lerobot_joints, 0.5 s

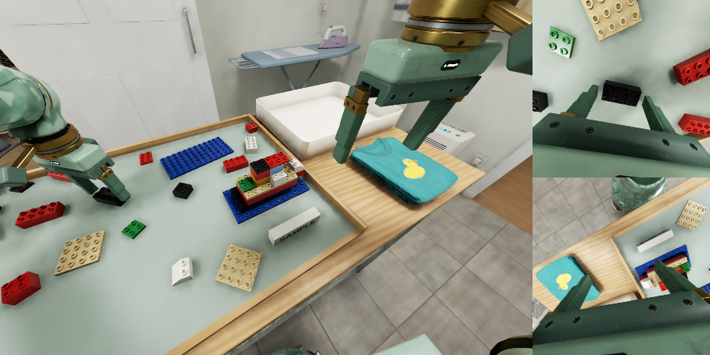R joints 139 55 -82 124 -105 136 -156, 381 -227 200, 0 0 -100, 0 100 0, 110. L joints 117 50 -95 98 134 -113 58, 556 267 41, 0 0 -100, 45 89 0, 78. Torso joints 180. Base. Head -14 46. Camera 219 -20 352, 67 -17 -72, -25 -97 0
{"right_j1.pos": 139.1, "right_j2.pos": 55.4, "right_j3.pos": -82.4, "right_j4.pos": 123.6, "right_j5.pos": -105.3, "right_j6.pos": 136.3, "right_j7.pos": -156.4, "right_grip.pos": 100, "left_j1.pos": 117.2, "left_j2.pos": 49.7, "left_j3.pos": -95.1, "left_j4.pos": 97.9, "left_j5.pos": 134.1, "left_j6.pos": -112.5, "left_j7.pos": 58.1, "left_grip.pos": 71, "t1.pos": 179.8, "forward.pos": 0.0, "left.pos": 0.0, "turn_left.pos": 0.0, "pan.pos": -14.3, "tilt.pos": 46.1}

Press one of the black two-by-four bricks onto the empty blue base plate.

{"right_j1.pos": 139.1, "right_j2.pos": 55.4, "right_j3.pos": -82.4, "right_j4.pos": 123.5, "right_j5.pos": -105.3, "right_j6.pos": 136.3, "right_j7.pos": -156.4, "right_grip.pos": 100, "left_j1.pos": 115.9, "left_j2.pos": 49.7, "left_j3.pos": -95.0, "left_j4.pos": 98.0, "left_j5.pos": 132.6, "left_j6.pos": -111.4, "left_j7.pos": 57.5, "left_grip.pos": 48, "t1.pos": 179.8, "forward.pos": 0.0, "left.pos": 0.0, "turn_left.pos": 0.0, "pan.pos": -14.3, "tilt.pos": 46.1}
